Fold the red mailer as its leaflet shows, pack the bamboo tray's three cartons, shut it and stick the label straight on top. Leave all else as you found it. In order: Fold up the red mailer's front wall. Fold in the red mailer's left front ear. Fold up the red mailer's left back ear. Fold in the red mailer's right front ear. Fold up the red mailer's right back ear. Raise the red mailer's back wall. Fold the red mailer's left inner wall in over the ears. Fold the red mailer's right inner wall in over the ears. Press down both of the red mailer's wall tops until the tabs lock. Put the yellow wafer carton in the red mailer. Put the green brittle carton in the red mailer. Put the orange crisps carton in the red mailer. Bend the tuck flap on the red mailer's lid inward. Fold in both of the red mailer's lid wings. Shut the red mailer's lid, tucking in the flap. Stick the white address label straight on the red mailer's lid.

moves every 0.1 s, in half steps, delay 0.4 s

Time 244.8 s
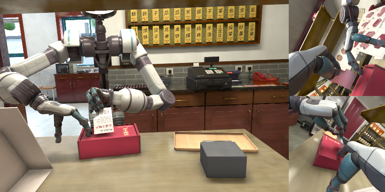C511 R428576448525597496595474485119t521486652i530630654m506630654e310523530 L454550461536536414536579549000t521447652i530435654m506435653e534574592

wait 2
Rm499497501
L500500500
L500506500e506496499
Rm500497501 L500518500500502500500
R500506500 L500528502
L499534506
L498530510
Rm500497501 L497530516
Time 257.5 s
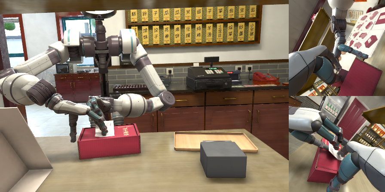C511 R443576450526596495595473486119t521486652i530630654m505633654e318525525 L453563466534537414537579548029t521467654i530418654m505418655e534576598

R500488500e500478490 Lt500498500
R494480499m500495502e495478493
R478482496e487484501
R466490495m500501499 Lt499500500
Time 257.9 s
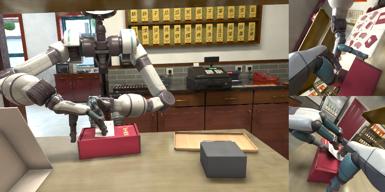C511 R443576450526596496595473486119t521486652i530630654m506633654e318525525 L453563466534537414537579549028t522467653i530418654m505418655e534577598

R472498496m500503499
hold
hold
hold
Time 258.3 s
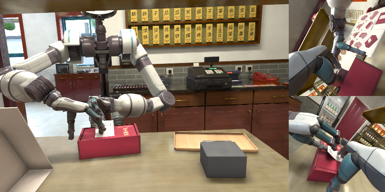C511 R440573450524597496596475486119t521486652i530630654m506627656e317522525 L453563466534537414537579549027t522466653i530418654m505418655e534577598

Lt501500500
R498500500
hold
R500502500
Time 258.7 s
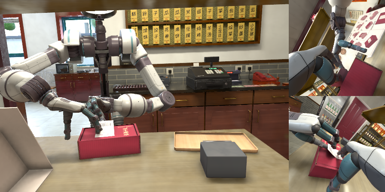C511 R438573449524597497596475486119t521486652i530630654m506630655e315522526 L453563466534537414537579549027t521466653i530418654m505418655e534576598

R498514498 Lt500501500
R496524497
R496526497
R498520498
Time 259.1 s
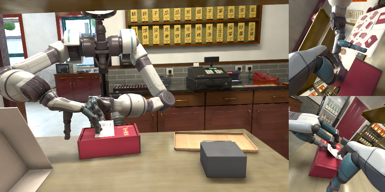C511 R438573449524597497596475486119t521486652i530630654m506630655e315522526 L453563466534537414537579549028t521466653i530418654m505418655e534576598

hold
Rm499498501
Rm499497501 L500502498t500499500
R500510498m499496501
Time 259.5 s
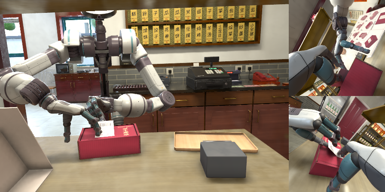C511 R437576449525597496596474486119t521486652i530630654m506632654e315523526 L453563466534537414537579548028t521467653i530418654m505418655e534576598

R502496498
R508482500
R524480503m499496501
R539488508m500500501e520488482
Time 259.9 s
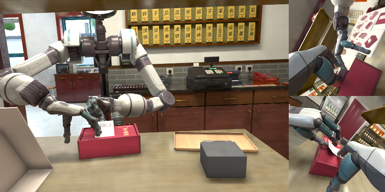C511 R437576449527596495595473486119t521486652i530630654m506632654e315525527 L453563467534537414537579549028t521467653i530418654m505418655e534576598

R545498509m500501500
R543500507
R527510506
R512518502
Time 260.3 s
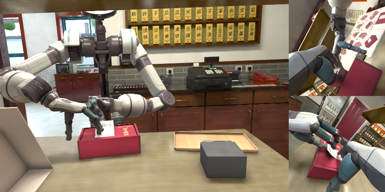C511 R441573449525597496596475486119t521486652i530630654m505628655e316523525 L453563466534537414537579549028t521466653i530418654m505418655e534577598

R502520500
R502520500
R502520500
Rm501499501
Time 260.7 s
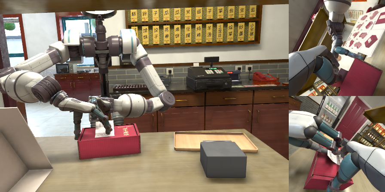C511 R448575450524597497596476486119t521486652i530630654m505630655e321523522 L453563466534537414537579549028t521466653i530418654m505418655e534577598

R502516500
R502512500
R500496500
R497482495t500501500m500498501
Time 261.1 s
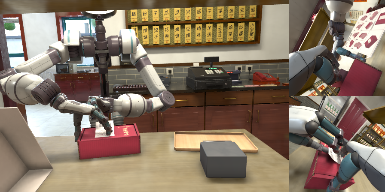C511 R448576450526596495595473486119t521486652i530630654m505631654e321525523 L452563467534537414537579548028t521466653i530418654m505418655e534577598

R486480481m500497501
R475488470m500499500e501484494
R478504477
R488512487m500501499
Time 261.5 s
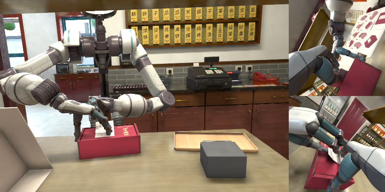C511 R448575450526597496595474485119t521486652i530630654m506631655e321525524 L453563466534537414537579549028t521466653i530418654m505418655e534577598

R497522495
R500524498m500501500
R500520500
hold
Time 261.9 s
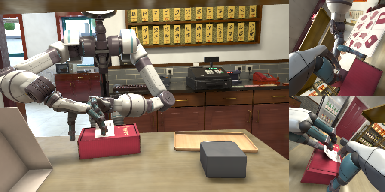C511 R444574446525597497596475486119t521487652i530630654m506629655e321522522 L453563466534537414537579548028t521466653i530418654m505418655e534576598

hold
Rm500498501
Rm499497501
hold
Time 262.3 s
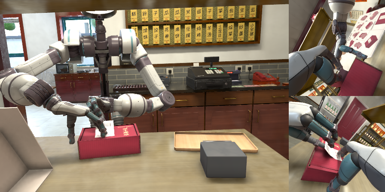C511 R443576445526596496595473486119t521487652i530630654m506632654e321525523 L452563467534537414537579548028t521466653i530418654m505418655e534576598

Rm499497502
L501500496502500500500
Rm499497502 L503500496510500502500
L503500495520500504500
L502498492526500503500
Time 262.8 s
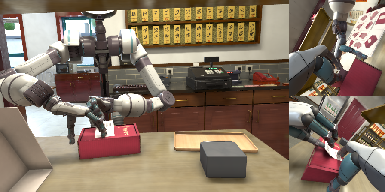C511 R443576445527596495595473486119t521487652i530630654m506632654e321525524 L453563467534537414537579549028t521466653i530418654m505418655e534577598

Rm499496501 L502498492528500504500
L501498494525500505500e504482470
L501500494525500505500
L502500492525500505500
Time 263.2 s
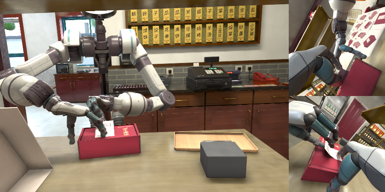C511 R443576445527596495595472486119t521487652i530630654m506631654e321525524 L453563466534543416536576554028t521466653i530418654m505418655e535576597

L502500492527500506500
Rm500496502 L502500492528500504500
L502498492524500503500
L501500496514500503500
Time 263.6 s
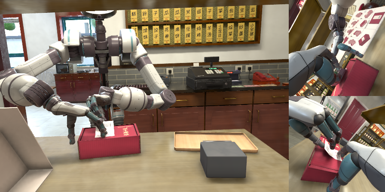C511 R444576445527596495595472486119t521487652i530630654m506631654e321525524 L453563466532559426534566567028t521466653i530418654m505418655e535572592

hold
L500502498
hold
hold
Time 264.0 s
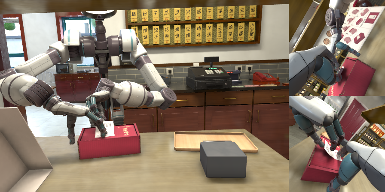C511 R443576445527596495595472486119t521487652i530630654m506631654e321525524 L453564465531572438532554578028t521466653i530418654m505418655e535569585

Rm499495501
L503502496
L503502495
hold
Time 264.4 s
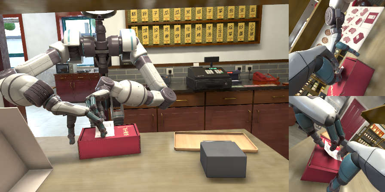C511 R443576445527596495595472486119t521487652i530630654m506631655e321525524 L453563465530574439532552579028t521466653i530418654m505418655e535569585

hold
hold
L500502498
hold
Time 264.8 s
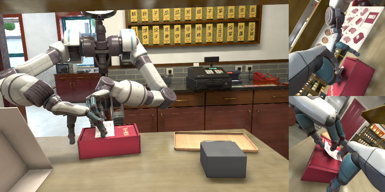C511 R444576445527596495595472486119t521487652i530630654m506630654e321525524 L453564465530574439532552579028t521466653i530418654m505418655e535569585

hold
hold
hold
hold
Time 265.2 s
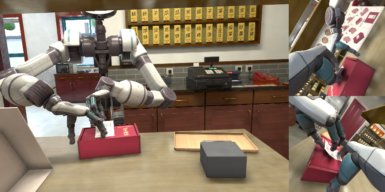C511 R444576445527596495595472486119t521487652i530630654m506631654e321525524 L453564465530574439532552579028t521466653i530418654m505418655e535569584

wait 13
Rm500495502
hold
hold
hold
hold
hold
hold
Rm500495501
hold
hold
hold
hold
hold
Rm499494501
hold
hold
hold
hold
hold
hold
hold
hold
hold
hold
Rm500495502
hold
hold
hold
hold
Rm500494501
hold
hold
hold
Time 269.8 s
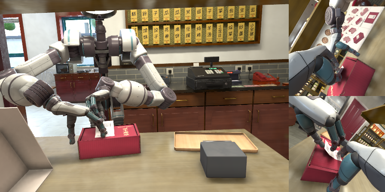C511 R444576445527596495595472486119t521487652i530630654m506630654e321525524 L453564465530574439532552579028t521466653i530418654m505418655e535569584

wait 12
Rm500494502
hold
hold
hold
hold
hold
hold
hold
Rm499494501
hold
hold
hold
hold
hold
hold
hold
hold
hold
Rm500495502
hold
hold
hold
hold
L500502502506500501500
Rm500494501 L499504504510500502500
L499502504510500502500e502492488
L499502506510500502500e502492488
L501502506510500502500e500494490
L499502506508500502500e499496494
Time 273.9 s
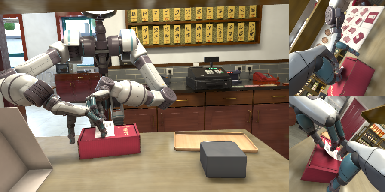C511 R444576445527596495595472486119t521487652i530630654m506631655e321525524 L453564465530574440532551580028t521466653i530418654m505418655e535569584

L500502502506500501500
hold
hold
hold
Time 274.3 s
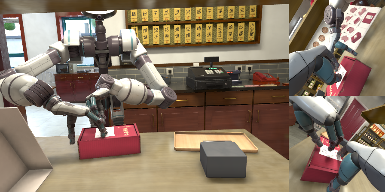C511 R444576445527596495595472486119t521487652i530630654m506630654e321525524 L453564467529578445531547583028t521466653i530418654m505418655e535567582

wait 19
Rm499494502
hold
hold
hold
hold
hold
hold
hold
hold
Rm500494501
hold
hold
hold
hold
hold
hold
hold
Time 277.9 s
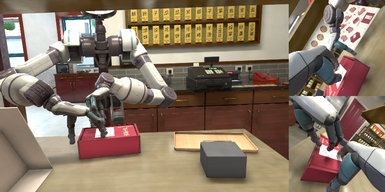C511 R444576445527596495595472486119t521487652i530630654m506631655e321525524 L452564468528580448531544584028t521466653i530418654m505418655e535567582

hold
hold
hold
hold
hold
hold
hold
hold
Rm500495502
hold
hold
hold
Rm500494501
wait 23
Rm499494501
hold
hold
hold
Rm500494502
hold
hold
hold
hold
hold
hold
hold
hold
hold
hold
hold
R502502502 L510482512t500503500i500497500m500497500
R502488502 L521464525t500506500i500494500m500494500
R503482505 L531456529t500510500i500491500m500491500
R503482507m500498500 L536464526t500511500i500489500m500489500
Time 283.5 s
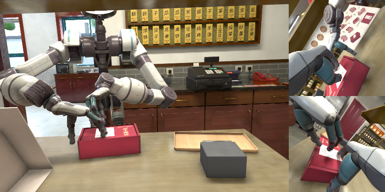C511 R444576445527596495595472486119t521487652i530630654m506630654e321525524 L452564468528580448531544584028t521466653i530418654m505418655e535567582

R500490512m500504499 L543472519t500512500i500489500m500489500
R497496514m500505499 L549482512504502501500t500512500i500488500m500489500e547476520
R496502520 L560486508505504505500t500512500i500489500m500489500e560468527
R495500524 L568484508507508507500t500512500i500489500m500489500
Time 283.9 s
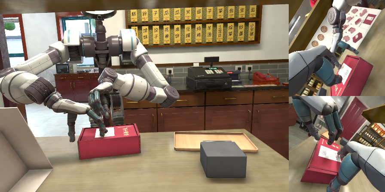C511 R444573446525597496596475486119t521487652i530630654m505625656e321524523 L457557472528580447531544584042t521473653i530411655m505411655e539565583

R494504531e478494510 L575488511510510510500t500511500i500489500m500488500
R495502536 L583486511512512513500t500511500i500489500m501488500
R494504538 L589488512513516517500t500511500i500489500m501488500
R495508534 L595490513514518519500t500512500i500489500m500489500e596420571
